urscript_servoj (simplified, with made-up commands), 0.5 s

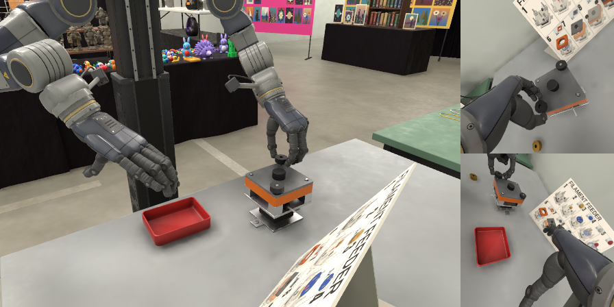R joints 77 59 -88 110 70 -66 -15, 439 -220 167, -1 0 -100, 73 68 0, 96, tips 15 -36 106, 21 130 107, 4 131 108, -13 131 105, -30 124 85. L joints 52 27 -84 115 1 -90 47, 444 136 128, 0 0 -100, -99 -15 0, 35, tips 15 -20 124, 24 -69 126, 6 -70 125, -10 -40 66, -22 -39 59. Torso joints 641. Base. Camera 955 -346 472, -75 49 -44, 55 84 0
right: servoj([1.3447, 1.0300, -1.5376, 1.9119, 1.2259, -1.1464, -0.2613])
right: rq_move(0)
right: set_thumb([0.015, -0.036, 0.106])
right: set_index([0.021, 0.130, 0.107])
right: set_middle([0.004, 0.131, 0.108])
right: set_ring([-0.013, 0.131, 0.105])
right: set_little([-0.030, 0.124, 0.085])
left: servoj([0.9151, 0.4712, -1.4682, 2.0142, 0.0187, -1.5785, 0.8153])
left: rq_move(163)
left: set_thumb([0.015, -0.020, 0.124])
left: set_index([0.024, -0.069, 0.126])
left: set_middle([0.006, -0.070, 0.125])
left: set_ring([-0.010, -0.040, 0.066])
left: set_little([-0.022, -0.039, 0.059])
set_torso([0.641])
set_base([0.000, 0.000, 0.0000])

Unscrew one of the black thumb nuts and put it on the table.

right: servoj([1.3467, 1.0298, -1.5381, 1.9141, 1.2257, -1.1467, -0.2610])
right: set_middle([0.004, 0.130, 0.108])
right: set_little([-0.031, 0.125, 0.083])
left: servoj([0.9407, 0.4529, -1.4957, 2.0275, 0.0008, -1.5788, 0.8124])
left: rq_move(181)
left: set_thumb([0.015, -0.021, 0.124])
left: set_index([0.023, -0.065, 0.126])
left: set_middle([0.006, -0.062, 0.125])
left: set_ring([-0.010, -0.041, 0.066])
left: set_little([-0.021, -0.039, 0.059])
set_base([0.000, 0.000, -0.0002])
